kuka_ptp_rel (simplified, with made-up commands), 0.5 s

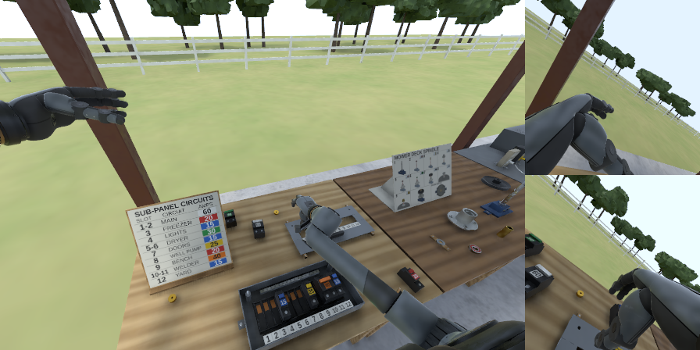R joints -1 35 -17 100 -2 -39 41, 600 -336 145, 33 -7 -94, 94 -7 34, 69, tips 17 4 124, 27 89 125, 6 90 124, -13 40 67. L joints 36 61 -1 104 -90 50 -115, 587 137 640, 19 -94 -27, -98 -18 -5, 96, tips 17 13 122, 29 -106 123, 6 -107 125, -18 -107 121. Torso joints 858. Base. Camera 133 -26 766, 76 -24 -61, -30 -95 0

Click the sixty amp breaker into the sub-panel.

R: PTP_REL {A1 10.17, A2 -7.41, A3 -5.15, A4 -5.00, A5 0.94, A6 -11.70, A7 0.89}
R: GRIP(69.3)
L: PTP_REL {A1 -0.02, A2 0.06, A3 0.05, A4 0.13, A5 -0.03, A6 0.00, A7 0.13}
